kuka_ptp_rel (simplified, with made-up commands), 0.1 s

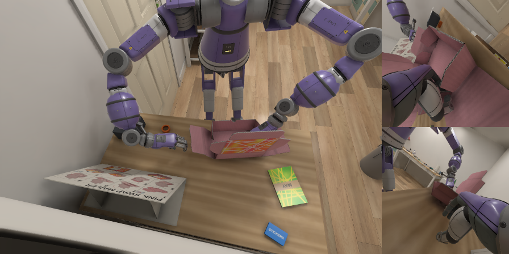R joints 91 58 -111 70 -16 64 59, 428 -256 56, -1 38 -93, -2 93 38, 41, tips 15 19 125, 21 75 126, 4 75 125, -12 75 122. L joints 105 43 -136 109 -16 -17 55, 437 105 13, 47 3 -88, -6 100 0, 0, tips 22 -34 108, 20 -47 105, 7 -45 63, -10 -44 56. Torso joints 477. Base. Camera 813 -128 828, -53 -8 -84, 1 99 -10

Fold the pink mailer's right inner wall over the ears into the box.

R: PTP_REL {A1 -0.62, A2 0.04, A3 0.02, A4 0.26, A5 -0.01, A6 -0.30, A7 -0.59}
R: GRIP(41.5)
L: PTP_REL {A1 1.25, A2 -1.40, A3 -1.52, A4 0.38, A5 1.54, A6 -1.40, A7 -0.28}
